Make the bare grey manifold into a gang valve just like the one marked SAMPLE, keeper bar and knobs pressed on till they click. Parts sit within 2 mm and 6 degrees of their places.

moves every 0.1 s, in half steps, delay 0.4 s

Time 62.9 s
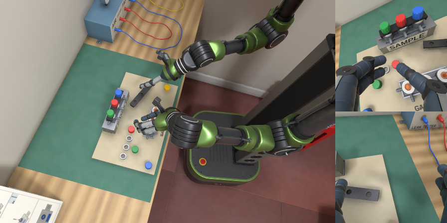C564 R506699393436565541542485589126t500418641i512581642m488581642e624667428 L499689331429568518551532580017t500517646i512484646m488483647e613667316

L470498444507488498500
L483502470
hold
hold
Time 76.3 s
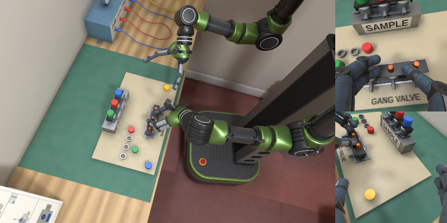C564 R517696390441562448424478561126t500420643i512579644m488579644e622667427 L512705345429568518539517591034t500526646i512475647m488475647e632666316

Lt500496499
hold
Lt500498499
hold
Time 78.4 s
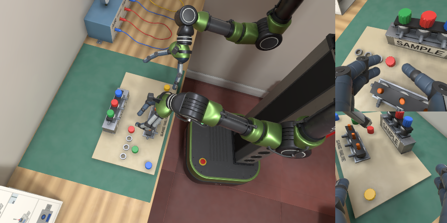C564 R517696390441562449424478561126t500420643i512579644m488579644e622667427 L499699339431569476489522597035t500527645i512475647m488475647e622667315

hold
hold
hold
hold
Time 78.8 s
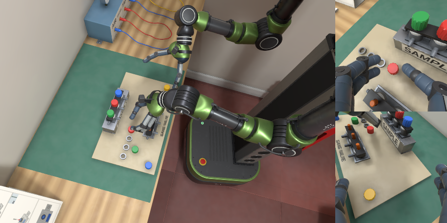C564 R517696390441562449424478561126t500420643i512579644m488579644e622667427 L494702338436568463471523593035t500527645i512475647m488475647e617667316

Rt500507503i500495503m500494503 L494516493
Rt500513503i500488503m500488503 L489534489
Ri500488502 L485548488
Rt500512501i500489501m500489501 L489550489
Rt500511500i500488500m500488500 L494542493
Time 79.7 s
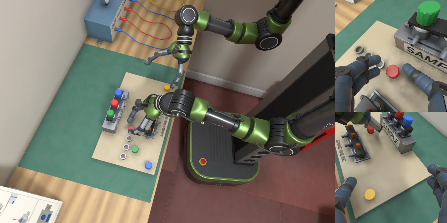C564 R517696390441562449424478561116t500433646i512566647m488566647e622667427 L491708336437567462469523592035t500527645i512475647m488475647e615667317

Rt500510500i500488500m500489500 L503500499
Rt500510500i500488500m500488500
Rt500511500i500488500m500488500
Rt500511500i500488500m500488500
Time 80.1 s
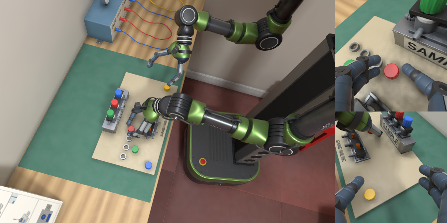C564 R517696390441562448424478561089t500447646i512552647m488553647e622667427 L491712336437567462469523592035t500527645i512475647m488475647e614667317

Rt500512500i500488500m500488500
Rt500502500i500499500m500499500
Rt500506498i500496499m500496499
Rt500506500i500496500m500495500
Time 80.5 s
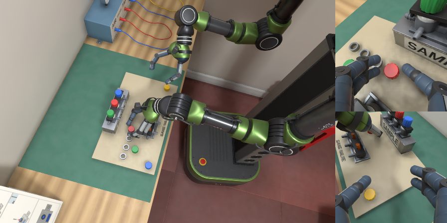C564 R517696390441562448424478561062t500459646i512538647m488539647e622667427 L491712336437567462469523592035t500527645i512475647m488475647e615667317

Rt500505499i500497499m500496499
Rt500506499i500495499m500495499
Rt500501500i500499500m500499500 Lt500497500i500503500m500503500
Rm500499501 Lt500490500i500505500m500505500
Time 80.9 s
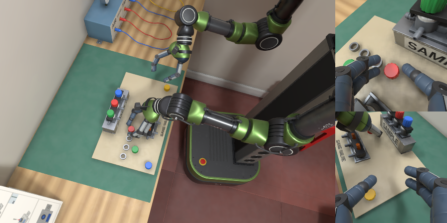C564 R517696390441562448424478561046t500467646i512530647m488531647e622667427 L491712336437567462469523592035t500527645i512475647m488475647e615667317

Rt500501500i500499500m500499500 Lt500496500
Rt500500501i500500501m500499500 Lt500495500i500505500m500505500
Lt500497500i500505500m500505500
Rt500499500 Lt500499500i500501500m500501500
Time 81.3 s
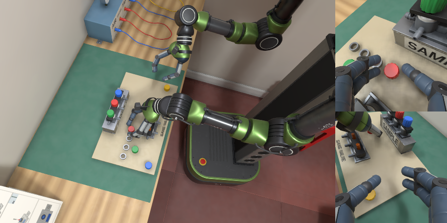C564 R517696390441562448424478561034t500474645i512525646m488526646e622667427 L491712336437567462469523592032t500525645i512476647m488476647e615667317

Lt500497499i500502499m500502499
Lt500495498i500502499m500504498
Ri500500499 L502498501
L502490501i500503500m500505499
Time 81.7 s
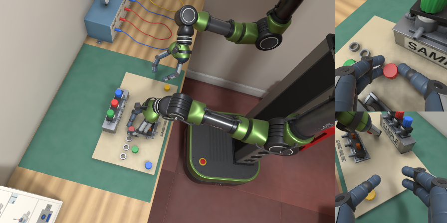C564 R517696390441562448424478561035t500474646i512526647m488525646e622667427 L491712336437567462469523592021t500519646i512482647m488480647e615667317

L504478501
L511456504
L526438512498502499500m500506498
L551432523497504497500
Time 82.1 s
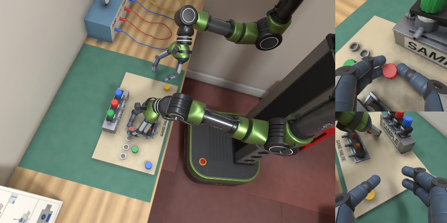C564 R517696390441562448424478561035t500473645i512526647m488525646e622667427 L491712336437567462469523592019t500518645i512483646m488480646e615667317

L576434537
L590446544496504499500
L593460543496504499500
L577478535496504499500
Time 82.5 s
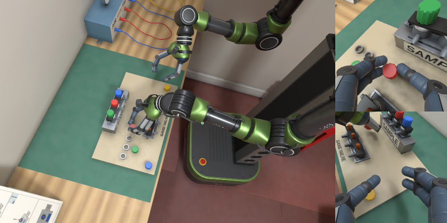C564 R517696390441562448424478561035t500473645i512526646m488525646e622667427 L493706337437567462469523592018t500518645i512485646m488480647e616667316

L553492524
L531500514
hold
hold
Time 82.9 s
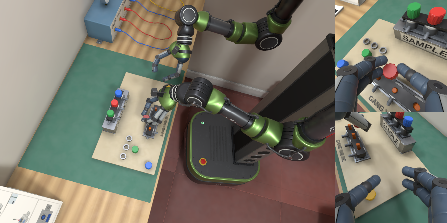C564 R517696390441562448424478561035t500473645i512526646m488525646e622667427 L506698343436567462472526592018t500518645i512485646m488480646e623667313

hold
hold
L502502501
L500504500
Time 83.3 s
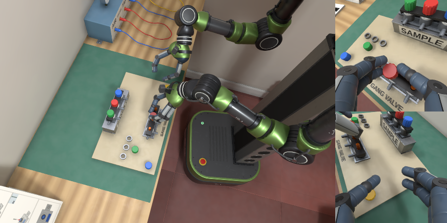C564 R517696390441562448424478561035t500473645i512526646m488525646e622667427 L511698345437567462473526593018t500518645i512485646m488480646e627666311

L500508500499502497500
L500510500
L500512500
L502512501
L503512499
L503512499
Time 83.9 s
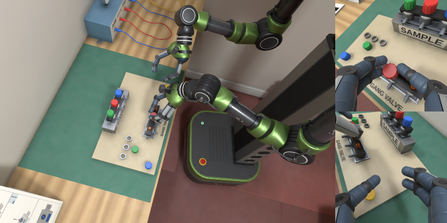C564 R517696390441562448424478561035t500473645i512526646m488525646e622667427 L511698346437567462473527593018t500518645i512485646m488480646e627666311

L503512499
L502512501
L502512501
L502512501
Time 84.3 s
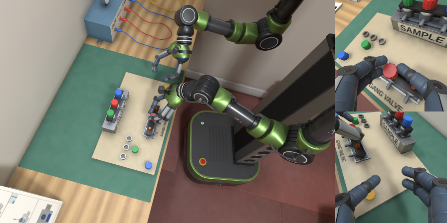C564 R517696390441562448424478561035t500473645i512526646m488525646e622667427 L511700346437568462474527593018t500518645i512485646m488480646e627666311

L503510499
hold
hold
hold
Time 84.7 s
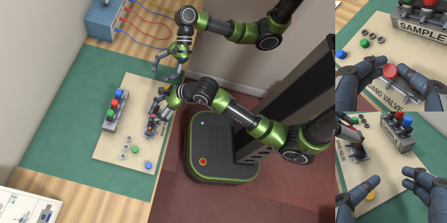C564 R517696390441562448424478561035t500473645i512526646m488525646e622667427 L511702346437568462474527593018t500518645i512485646m488480646e627666311

hold
Lt500495499i500501499m500507498
Lt500491497i500504498m500511497
L502500501t500487495i500507497m500514495
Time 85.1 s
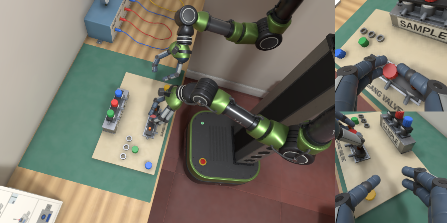C564 R517696390441562448424478561035t500473645i512526646m488525646e622667427 L511704345437568462474527593018t500518645i512485646m488480646e627666310

L499504502
L499510504m500515495
L499514504t500490497m500516495
L500518504
L502522501m500517494
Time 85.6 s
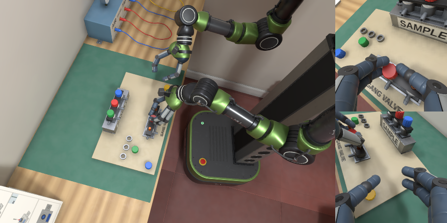C564 R517696390441562448424478561035t500473645i512526646m488525646e622667427 L511704345437568462474527593014t500516644i512490644m488480647e627666310

L502524501
L503524499i500501499m500520493
L503520497
L505510498t500491496i500501500m500516496
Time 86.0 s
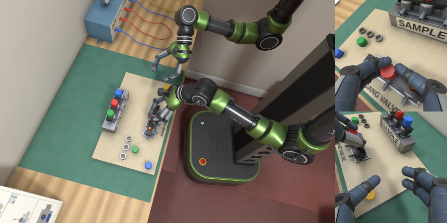C564 R517696390441562448424478561035t500473645i512526646m488525646e622667427 L510705346437567462474527593011t500513644i512492643m488478647e626666311

L506500496
L503498497
hold
hold
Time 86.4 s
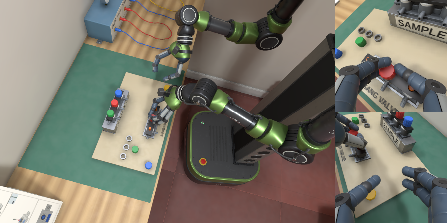C564 R517696390441562448424478561035t500473645i512526646m488525646e622667427 L510705346436567462474527593011t500513643i512492642m488478647e626666311

hold
Lt500493497m500514496
L503500499t500497499m500505499
L503500499t500501500i500499500m500499500
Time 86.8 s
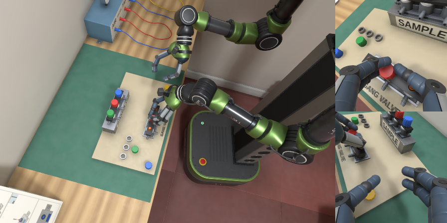C564 R517696390441562448424478561035t500473645i512526646m488525646e622667427 L510705346437568462474527593011t500512643i512492643m488477647e626667311

Lt500502500i500497500m500498500
Lt500503500i500496500m500497500
Lt500504500i500495501m500496500
Lm500497500
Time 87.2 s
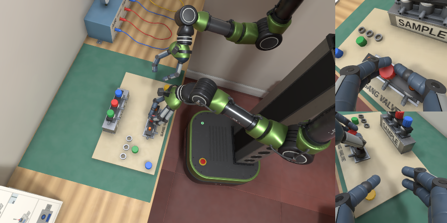C564 R517696390441562448424478561035t500473645i512526646m488525646e622667427 L510705346437568462474527593011t500513643i512492643m488476648e626666311

Li500497501m500501500
hold
Li500499500
hold
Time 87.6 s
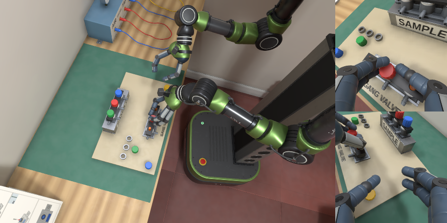C564 R517696390441562448424478561035t500473645i512526646m488525646e622667427 L510705346437568462474527593019t500516643i512488643m488473648e627666311

Lm500501500
hold
L502488501t500502501i500496501
R501500498 L499474497t500504501i500494502m500502499
R500498487 L490458475500502500500t500505501i500493502
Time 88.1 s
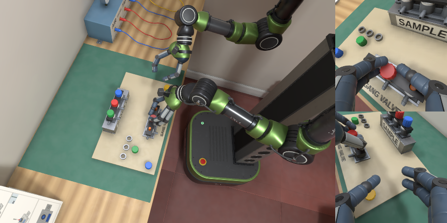C564 R517696390441562448424478561035t500473645i512526646m488525646e622667427 L510705346437568462474527593020t500518643i512487643m488474648e627666311

R496498471500502500500 L475448446502504501500t500504501i500494502
R491496439500504500500 L459448414501506503500t500503501
R484496406502506501500 L448452393503508503500
R480496377502508501500 L441456378502510505500t500501501
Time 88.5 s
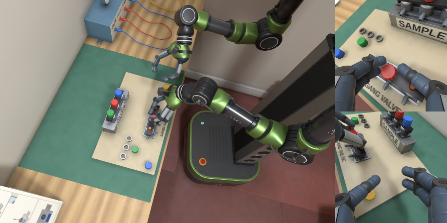C564 R517696390441562448424478561035t500473645i512526646m488525646e622667427 L510703346437568462474527593024t500520644i512483645m488475647e626666311

R475496361501508503500 L439460373502510505500
R474496352501510503500 L437464370502512505500m500501500
R472496347499510502500 L437466370502512505500i500499500
R472498345499512502500 L436470367502512505500
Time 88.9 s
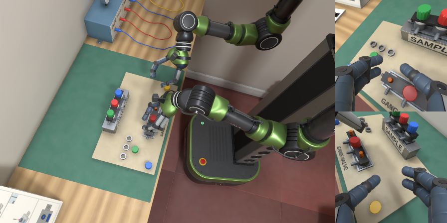C564 R515696380440562450425478563035t500473645i512526646m488525646e621667427 L504696334435568465477526594029t500523645i512478646m488476647e626667313

R471502344499512502500 L436470367502510505500
R470506346501510503500 L436472367500510504500
R467508347502510501500 L438474368500510504500
R466516355500510500500 L440478373500510504500
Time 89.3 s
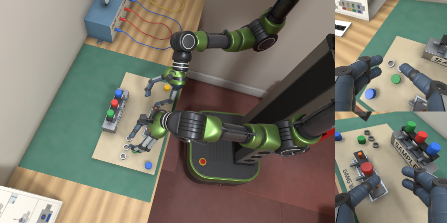C564 R510696358437562454429477567035t500473645i512526646m488525646e615667424 L494690314432567471483524596030t500524646i512478646m488477647e621667316

R464522367500508500500 L445482384502508505500
R470526397499506502500 L456490407501506503500
R476526431499504502500 L469496433501504503500
R485520465 L484498462
